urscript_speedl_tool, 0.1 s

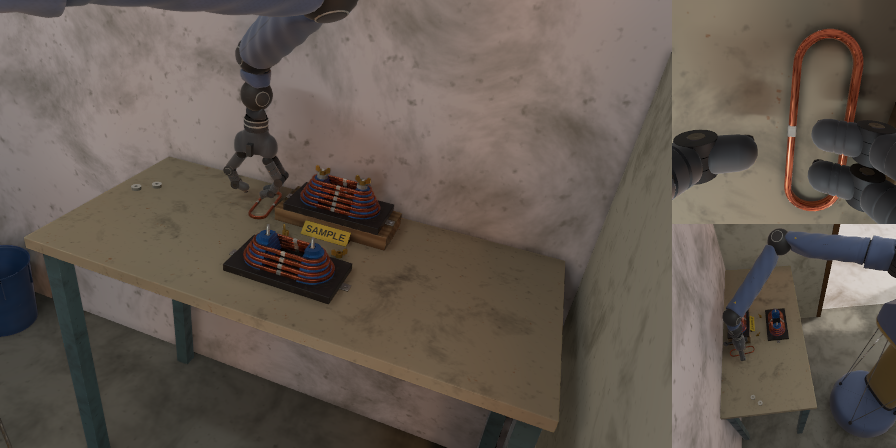R -156 668 1260, 0 100 0, 97 0 -24, 33, tips 0 -29 159, 15 27 160, -15 27 161. Base. Camera 702, 4 51 86, 100 -9 0

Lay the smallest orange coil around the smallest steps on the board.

speedl(in_tool([0.004, -0.003, 0.021, 0.00, 0.00, 0.00]), a=5)
rq_move(203)
set_thumb([0.000, 0.016, -0.005])
set_index([0.000, -0.022, -0.005])
set_middle([0.000, -0.026, -0.005])
set_base([0.000, 0.000, 0.00])
